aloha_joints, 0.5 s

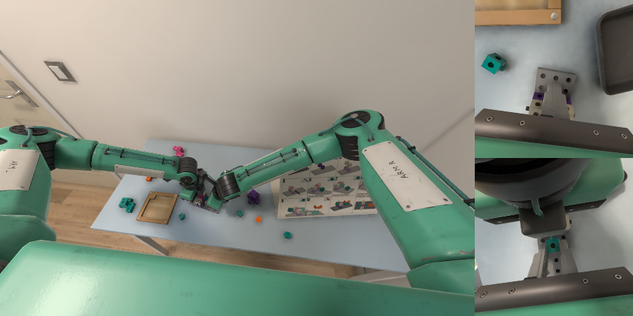R joints 83 2 -123 101 50 -36 43, 441 161 827, 14 47 -87, 98 -21 4, 19. L joints 77 47 -115 114 65 -64 -27, 454 221 802, 0 1 -100, 98 -21 0, 0. Torso joints 699. Base. Head 6 50. Camera 132 10 1486, 64 7 -77, 11 -99 0
[1.343, 0.815, -2.008, 1.989, 1.132, -1.113, -0.465, 0.00, 1.457, 0.041, -2.143, 1.757, 0.873, -0.628, 0.759, 0.17, 0.699, 0.000, 0.000, 0.000, 0.110, 0.873]

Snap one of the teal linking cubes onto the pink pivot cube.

[1.341, 0.816, -2.009, 1.988, 1.129, -1.111, -0.467, 0.00, 1.446, 0.038, -2.138, 1.750, 0.855, -0.629, 0.765, 0.15, 0.700, 0.000, 0.000, 0.000, 0.110, 0.873]
